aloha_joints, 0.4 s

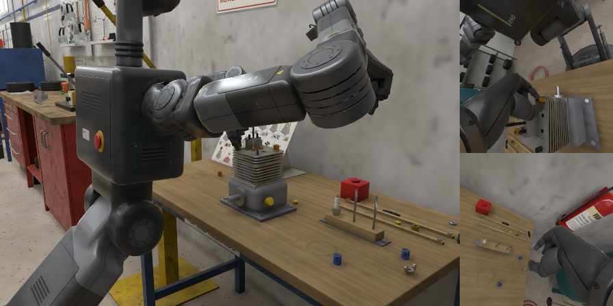R joints 149 78 -114 119 -96 89 -127, 413 -377 1113, 0 0 -100, 97 -26 0, 15, tips 15 26 124, 15 68 125, 6 43 74, -10 41 66, -21 40 59. L joints 89 34 -78 103 122 -80 -86, 372 33 966, 14 -23 -96, 86 51 0, 2, tips 18 -36 123, 15 -61 125, 7 -45 63, -10 -43 56, -22 -42 51. Torso joints 252. Base. Camera -352 -892 1233, 58 78 -24, 80 -60 -1
[1.555, 0.595, -1.359, 1.804, 2.133, -1.397, -1.494, 0.02, 0.018, -0.036, 0.123, 0.015, -0.061, 0.125, 0.007, -0.045, 0.063, -0.010, -0.043, 0.056, -0.022, -0.042, 0.051, 2.600, 1.362, -1.986, 2.072, -1.680, 1.552, -2.225, 0.15, 0.015, 0.026, 0.124, 0.015, 0.068, 0.125, 0.006, 0.043, 0.074, -0.010, 0.041, 0.066, -0.021, 0.040, 0.059, 0.252, 0.000, 0.000, 0.000]

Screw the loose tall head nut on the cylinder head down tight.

[1.554, 0.573, -1.355, 1.777, 2.148, -1.453, -1.554, 0.00, 0.016, -0.074, 0.101, 0.024, -0.017, 0.096, 0.007, -0.045, 0.063, -0.010, -0.044, 0.056, -0.021, -0.042, 0.051, 2.601, 1.362, -1.985, 2.073, -1.680, 1.553, -2.224, 0.15, 0.015, 0.026, 0.124, 0.015, 0.067, 0.125, 0.006, 0.043, 0.074, -0.010, 0.041, 0.066, -0.021, 0.040, 0.059, 0.252, 0.000, 0.000, 0.000]
